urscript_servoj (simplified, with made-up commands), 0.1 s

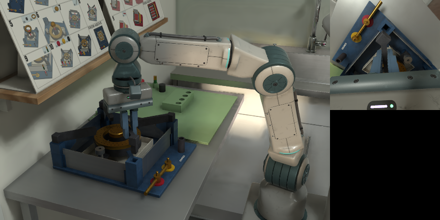R joints -76 20 -57 73 17 96 70, 442 275 143, 0 0 -100, 74 67 0, 10. Torso joints 141. Base. Camera 58 1060 623, 31 -85 -43, -94 -34 -1
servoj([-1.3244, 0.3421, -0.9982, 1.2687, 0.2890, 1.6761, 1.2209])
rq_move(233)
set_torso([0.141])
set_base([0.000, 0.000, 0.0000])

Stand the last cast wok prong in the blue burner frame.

servoj([-1.3301, 0.3559, -0.9953, 1.2618, 0.2999, 1.6733, 1.2586])
rq_move(255)
set_base([0.000, 0.000, 0.0002])
